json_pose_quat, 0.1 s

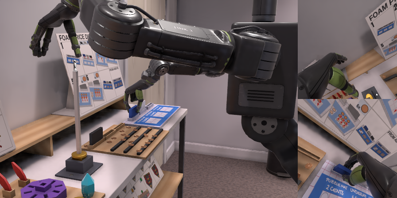R 509 -251 52, 3 -1 -100, 100 -9 3, 18, tips 14 30 125, 24 62 126, 6 63 125, -10 42 58, -22 41 52. L 563 190 324, 0 0 -100, -100 0 0, 96, tips 15 12 123, 21 -106 124, 4 -106 125, -13 -107 122, -28 -104 102. Base. Camera 45 958 395, 30 -93 -22, -95 -31 1
{"right": {"position": [0.509, -0.251, 0.052], "rotation": [0.013, 0.738, 0.674, 0.007], "gripper": 0.018, "thumb": [0.014, 0.030, 0.125], "index": [0.024, 0.062, 0.126], "middle": [0.006, 0.063, 0.125], "ring": [-0.010, 0.042, 0.058], "little": [-0.022, 0.041, 0.052]}, "left": {"position": [0.563, 0.190, 0.324], "rotation": [0.001, 0.708, -0.707, -0.001], "gripper": 0.096, "thumb": [0.015, 0.012, 0.123], "index": [0.021, -0.106, 0.124], "middle": [0.004, -0.106, 0.125], "ring": [-0.013, -0.107, 0.122], "little": [-0.028, -0.104, 0.102]}, "base": [0.000, 0.000, 0.000]}

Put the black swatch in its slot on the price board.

{"right": {"gripper": 0.031, "thumb": [0.015, 0.023, 0.124], "index": [0.024, 0.069, 0.125], "middle": [0.006, 0.070, 0.125], "ring": [-0.010, 0.041, 0.062], "little": [-0.022, 0.040, 0.057]}}
